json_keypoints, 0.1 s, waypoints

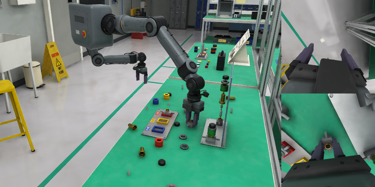R 73 -857 824, 0 0 -100, 16 -99 0, 30. L 461 41 704, 0 0 -100, 0 -100 0, 94. Base. Camera -853 -1607 1468, 57 72 -39, 78 -62 0
{"right": {"points": [73.3, -856.5, 944.2, 69.0, -831.9, 824.2, 76.8, -881.4, 824.2]}, "left": {"points": [461.4, 40.8, 824.4, 461.4, -16.2, 704.4, 461.4, 97.8, 704.4]}, "base": [0.0, 0.0, 0.000]}

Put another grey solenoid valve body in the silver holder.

{"right": {"points": [72.1, -856.0, 956.2, 69.0, -837.2, 836.2, 74.9, -875.9, 836.3]}, "base": [0.0, -0.1, 0.001]}
